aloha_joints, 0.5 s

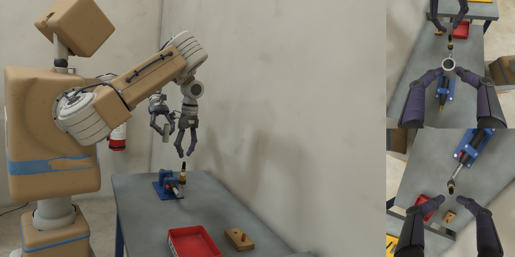R joints 129 3 -120 86 -65 39 155, 415 -113 232, 0 0 -100, 96 28 0, 22, tips 0 -19 146, 0 19 146. L joints 91 30 -67 90 -73 22 155, 425 56 267, -4 -71 -71, -100 5 0, 19, tips 0 17 145, 0 -19 146. Torso joints 492. Base. Camera -128 -883 537, 58 79 -22, 81 -57 10
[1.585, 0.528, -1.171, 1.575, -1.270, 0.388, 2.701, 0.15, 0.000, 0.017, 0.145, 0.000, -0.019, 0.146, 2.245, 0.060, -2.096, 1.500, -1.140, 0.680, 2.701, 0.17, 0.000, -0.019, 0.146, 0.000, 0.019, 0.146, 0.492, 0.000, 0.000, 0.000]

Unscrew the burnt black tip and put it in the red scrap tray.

[1.585, 0.529, -1.171, 1.575, -1.270, 0.388, 2.701, 0.03, 0.000, -0.024, 0.117, 0.000, 0.037, 0.098, 2.185, 0.066, -2.095, 1.522, -1.120, 0.611, 2.725, 0.18, 0.000, -0.020, 0.146, 0.000, 0.019, 0.146, 0.492, 0.000, 0.000, 0.000]
